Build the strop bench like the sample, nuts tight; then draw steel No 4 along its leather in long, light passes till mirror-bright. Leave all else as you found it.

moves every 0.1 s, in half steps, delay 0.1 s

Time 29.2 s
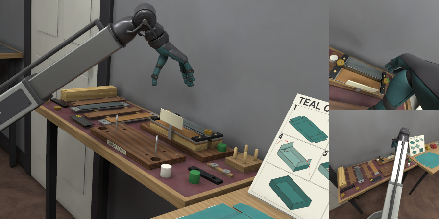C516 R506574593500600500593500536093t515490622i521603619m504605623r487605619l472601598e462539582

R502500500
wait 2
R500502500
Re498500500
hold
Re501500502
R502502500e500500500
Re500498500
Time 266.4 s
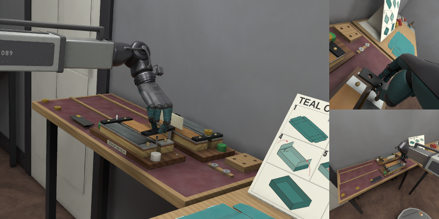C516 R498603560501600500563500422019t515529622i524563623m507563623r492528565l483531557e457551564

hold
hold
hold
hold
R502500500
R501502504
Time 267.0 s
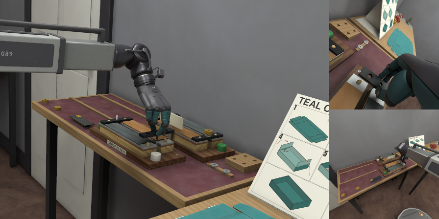C516 R498604560500600500561500421019t516529622i524563623m507563623r493529564l483531557e458552565

R502504507
R504504509500498500500
R504504509
R502506507
R503508505
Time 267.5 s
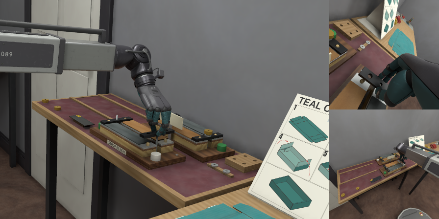C516 R498605562500600500562500422019t516529622i524563623m507563623r493529564l483531557e458553567

R502508500
R502506499
hold
R502502500
R500502500
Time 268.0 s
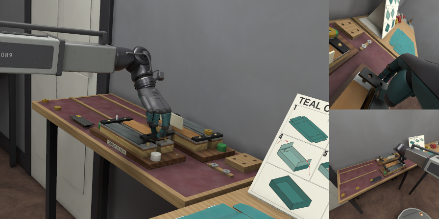C516 R498607563500600500562500422019t516529622i524563623m507563623r493529564l483531557e458554567

R500502500
R500502498
R500504498
R502506499
R502508499
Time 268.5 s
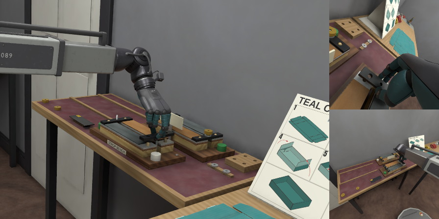C516 R498608563500600500562500422019t516529622i524563623m507563623r493529564l483531557e458555567

R502510499t502522492
R502508499
R502506499
R500506498
hold
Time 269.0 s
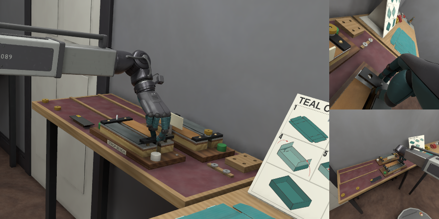C516 R498610563500600500562500422019t515529622i524563623m507563623r493529564l483531557e458557567

R502504500
R502504500500498500500
R500502498500496500500
R501502496500500500500
R500502498500504500500
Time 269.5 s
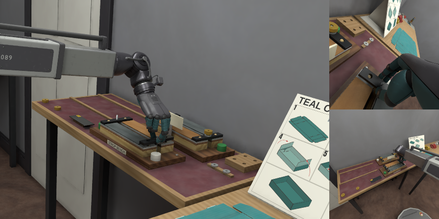C516 R498611563500600500563500423019t515529622i524563623m507563623r493529564l483531557e458558567

R500502498500506500500
R502502499
R502504499500500500500
R502506499500496500500
R500506498
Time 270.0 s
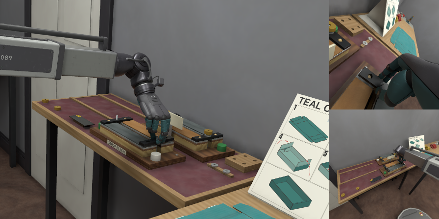C516 R498612563501600499561499421019t515529622i524563623m507563623r493529564l483531557e458559567

R500504498
R502504500
R502504500
hold
hold
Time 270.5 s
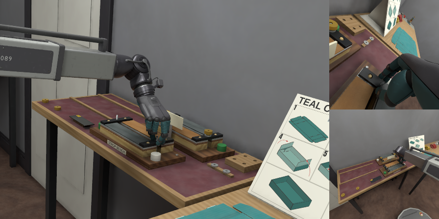C516 R498613563501600499562499422019t515529622i524563623m507563623r493529564l483531557e458560568

R500504498t501516495i499492498m499493497
Rt500505499i500498500m500498500r500500499
Rt500499500i500501500m500501500r500500499
Rr499500500
Rt500499500i500501500m500501500r499500500
Rr500500499
Rt500498500i500503500m500503500r501500500
Ri500502500
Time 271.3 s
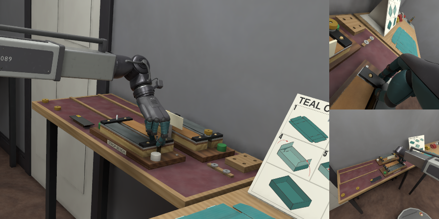C516 R498613563500600499562499422024t515527622i524565623m507565623r493528564l483531557e458560567

hold
hold
Rr499500499
R502498499m500499500
R503494497
R502482499t500501500i500501500m500501500r500500503l500500502
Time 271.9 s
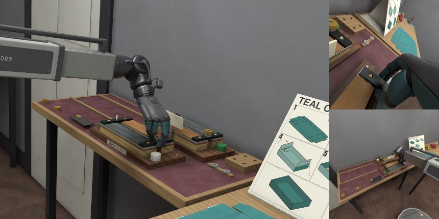C516 R498613563500600499562499422027t515525622i524567623m507567623r493528564l483531557e458559567

R500474500l500500505
R500482500i499501500m499502500r499502509l500501510
Rr499501506l500501506
Rr499501504
Ri500501500r500501503l500501502
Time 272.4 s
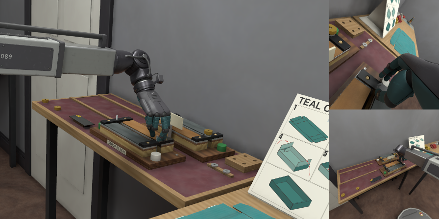C516 R498609563500600499562499422027t515526622i523568623m506569623r492530573l482531565e458556567

Rr500501503
Rt500496501i500507500m500496498l500500502
Rt499484503i497518500m499485491l500500502
Rt500472501i495528497m499475479r500500501l500500502
Rt500470499i495527495m500474469r500501502l500501503
Rt500478497i494518495m501486477
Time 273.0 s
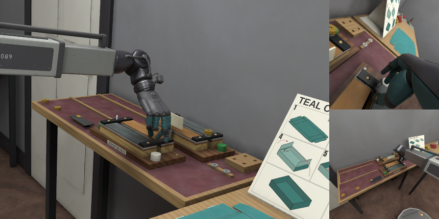C516 R498609563500600499562499422049t515506624i520591622m505549609r492531577l482532568e458556567

Rt500489498m501493486l500501502
Ri498503499m500497493
Rl500500501
hold
R505498497500498500500t500502500i500498501
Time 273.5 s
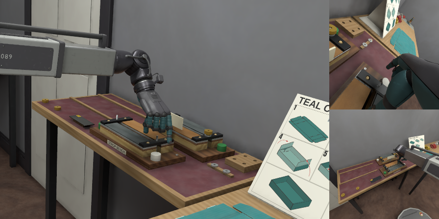C516 R498609563500600499562499422065t515491622i516604618m506537587r492532578l482532570e458556567

R514492495500488500500t500506500i500495502
R524488494500476500500t500509500i500492502
R541494494500464500500t500511500i500490503
R556504492500454500500t500510498i499491502
R572512494500444500500t500511490i499492497
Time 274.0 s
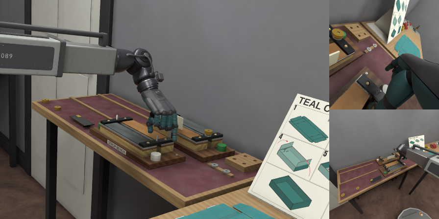C516 R505608562500600499577499436049t515501622i516594621m506537587r492532578l482532570e461555562

R582514494500438500500t500511487i499491491
R584516493502436500500t501509488i501491486
R583514492502436499500t501509492i502490486
R575514490502436499500t501509494i502490491
R566514486502434499500t500505497i501491496
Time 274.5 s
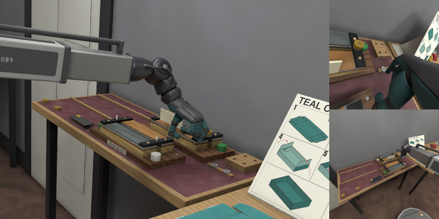C516 R525611560499600499599500488025t516517607i516579607m506537587r492532578l482532570e477559548

R553516478502434499500t500504498i500497499
R542516474500436498500t500503499i500497500
R532516471500436498500i500498499r500499499
R526516470502436500500t501506499i501493498m501499497r500499496l501499498
R524514471502438500500t500501500i500499500m501500500r499500500l500500501
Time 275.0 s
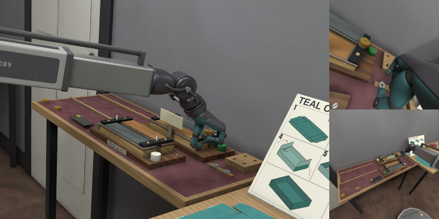C516 R537616555500600499588500547016t517524604i517572605m506536587r492531578l482532570e492562530

R523512473502442500500t501505499i501495499m500499498r500500498l501500499
R524510479502452500500t500498500i500502501m500501502r500500501l500501502
R524510486502460500500
R521508491500470500500m500501502
R514504493500480500500
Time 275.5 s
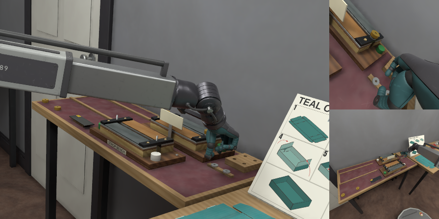C516 R543619549500600500558500581014t517525604i518571605m507536587r492531578l482532570e507565519

R507502496500490500500
hold
hold
R500502500
R498512508
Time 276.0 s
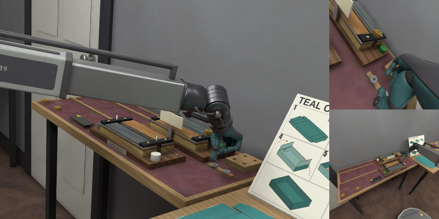C516 R544619549500600500553500585015t517524604i518571605m506537587r492531578l482532571e509565518

R496524517
R495536519
R494540515
R496534509
R500524502
